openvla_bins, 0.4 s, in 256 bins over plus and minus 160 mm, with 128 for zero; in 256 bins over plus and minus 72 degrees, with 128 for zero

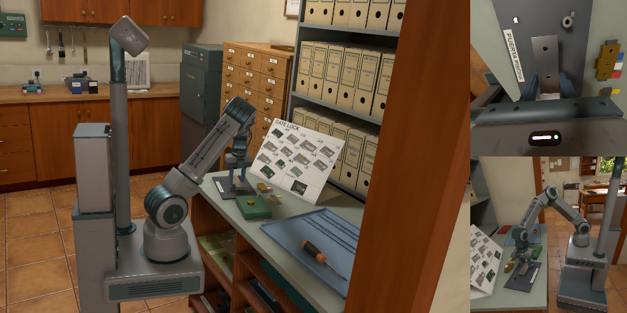R 7 106 1734, -7 94 35, 97 -2 26, 40. Base. Camera 750, 7 -94 -35

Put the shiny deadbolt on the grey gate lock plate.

128 134 130 128 128 128 74 128 128 128
